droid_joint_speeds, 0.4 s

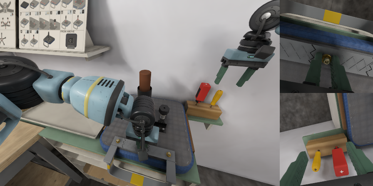R joints 150 50 -108 81 -70 103 -136, 525 -365 303, 3 0 -100, 25 97 1, 70. L joints 130 11 -108 110 -79 71 -99, 378 -9 78, 0 0 -100, 25 97 0, 17. Torso joints 437. Base. Head 0 35. Camera 185 0 486, 82 0 -57, 0 -100 0

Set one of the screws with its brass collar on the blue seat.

[0.30, 0.29, -0.01, 0.54, 0.15, 0.13, 0.29, 0.36, 0.00, 0.00, 0.00, -0.01, 0.00, 0.00, -0.01, 1.00, 0.000, 0.000, 0.000, 0.000, 0.00, 0.00]
